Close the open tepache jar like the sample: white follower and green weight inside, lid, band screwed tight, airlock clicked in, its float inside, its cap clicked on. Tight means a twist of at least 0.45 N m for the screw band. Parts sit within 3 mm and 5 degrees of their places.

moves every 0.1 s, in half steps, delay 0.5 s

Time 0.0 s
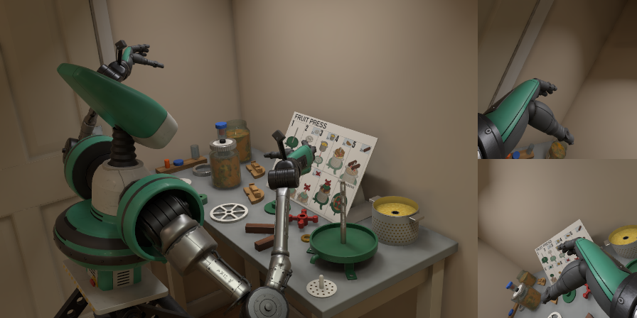C521 R525629593464515592593494537096t515488623i521606624m504606625r487607622l472604602e501674473 L421572689578520559548541423096t515512623i521394624m504394625r487393622l472396602e352643661

hold
Lm500502500
Li498500500m500519499r500511501l500502501
Li496500500m500544485r500542494l502524507
Li495500500m502556462r502564467l506554496
Lm502543456r503553448l507562468
Li498500500m502519467r502525453l504539454
Ll501512464
Lm500501494r500500492l501500483
Li499501500m500500496r500500497l501500495
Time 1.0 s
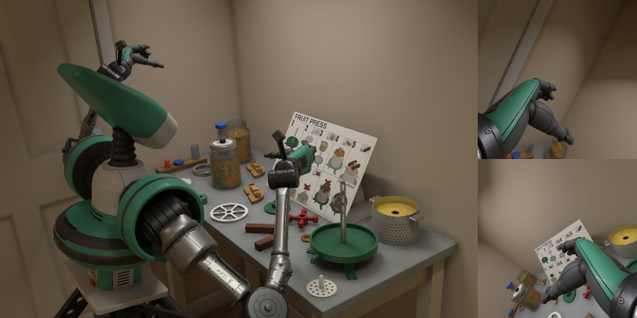C521 R525629593464515592593494537096t515488623i521606624m504606625r487607622l472604602e501674473 L421572689578520559548541423087t515512623i518395624m504426618r487421621l473409608e352643661

R506492491500502500500 L502512502498502502500t500494501i499506501l501500496
R518478478500508500500 L507532503497506507500t500489501i500511501l500500498
R531466463500512500500 L511556506494510509500t500488501i500514501
R541454452500516500500 L516578509491514514500t500487500i500513500
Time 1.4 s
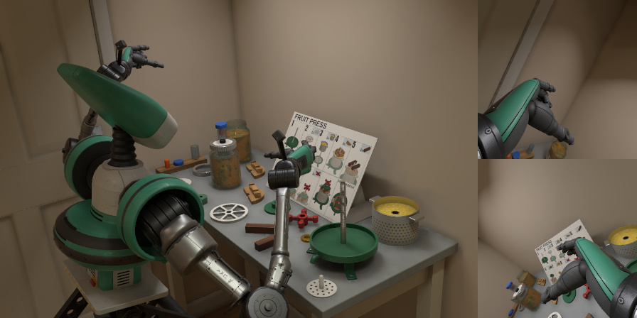C521 R525629593464515592593494537096t515488623i521606624m504606625r487607622l472604602e501674473 L421572689578520559549541423072t515512623i516395624m506456578r490460569l478461564e352643661

R547450443500518500500 L519594512488516519500t500488500i500506500
R549448441500520500500 L521602512488518519500t500494500i500505500e514584470
R548456437500522500500 L523604511488520519500t500497500i500503500e508580461
R547464431500522500500 L523604513486520521500t500490500i500512500m500500498r500499498l501500499
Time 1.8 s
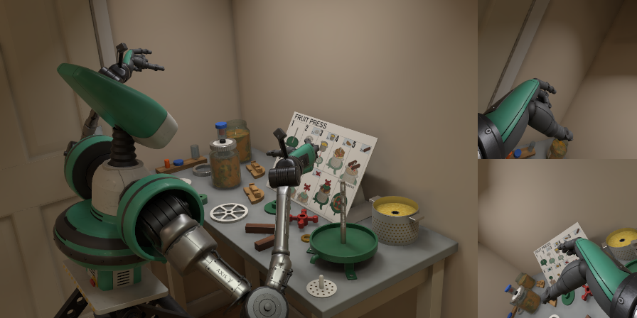C521 R528626590467515593594494534096t515488623i521606624m504606625r487607622l472604602e501673472 L422576689579523557545541421060t515504624i515404625m506456575r490460566l479461560e352646660

R543474425500522500500e480506482 L523604511486518521500t500498500i500501500m500500499r500499500l501500500
R541484422500522500500e475520487 L522604508488518521500t500490500i500509500m500500499r500500499l500500499
R538496418500524500500e469530490 L521604502488520521500t500504500i500495500m500500501r500500501l500500501
R534506417500524500500 L520604498488520521500t500503500
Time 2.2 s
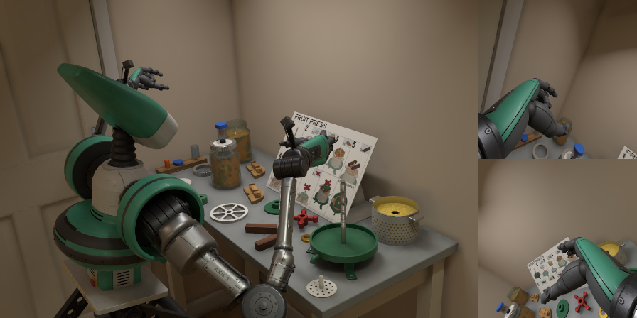C521 R538616579480515597598494521096t515488623i521606624m504606625r487607622l472604602e501667467 L426597691581537545530539413043t515493624i515414625m506456575r490460566l478461560e356663657

R531514416500524500500 L521606493486518519500
R531516416500524500500 L520606488486518519500
R531518416500522500500 L518604480488520521500
R531518416500522500500 L517602476488520521500e477518452
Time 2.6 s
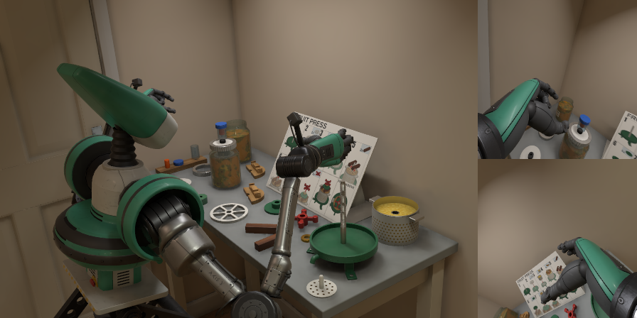C521 R547611563496515599600494505096t515488623i521606624m504606625r487607622l472604602e498668463 L431619693580552530512534407032t515486624i515421625m506456574r490460566l479461559e357677647

R530518418500524500500 L517600472488518521500
R530516418500524500500 L516602470486518521500
R526514429500520500500 L518602468486518519500
R521512446500514500500 L518602470488520519500
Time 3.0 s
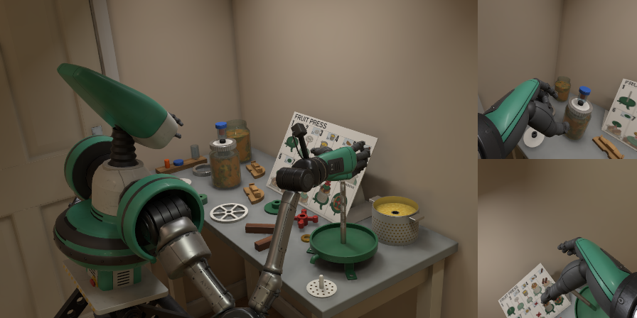C521 R554614545513515598599494488096t515488623i521606624m504606625r487607622l472604602e490675462 L435642690575565514495526404039t515490624i515416625m506456574r490460566l479461560e356686636

R514508468500510500500 L516598470488518519500
R505502487 L515590472490518519500
L511576477491514516500
L509556484494510511500
